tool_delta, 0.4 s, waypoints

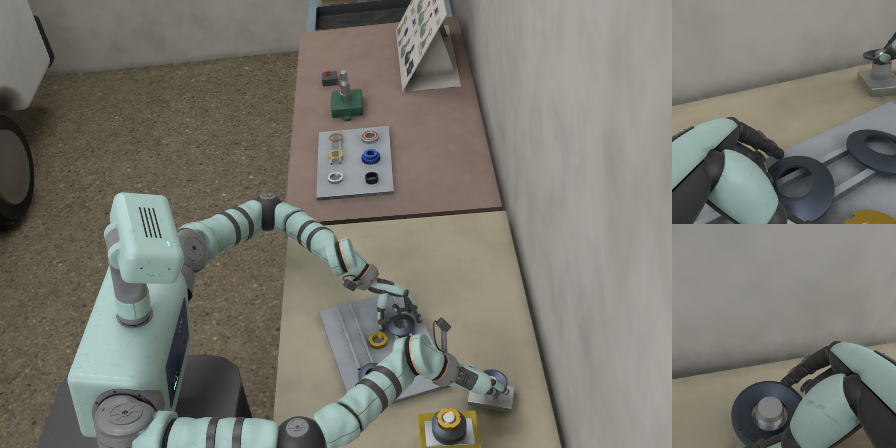R 160 1322 964, 41 80 45, 74 0 -67, 39, tips 13 4 105, 13 73 105, 6 38 52. L -12 1358 1172, 12 82 -56, -98 2 -18, 50, tips 13 4 104, 12 -82 105, 5 -36 62. Base. Camera 1383, -8 66 75, 99 12 0

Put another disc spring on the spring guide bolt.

R495499507500500500485t501512500i500488500m500500500 L500500500500500500501t500499500i500500500m500500500 B500500500
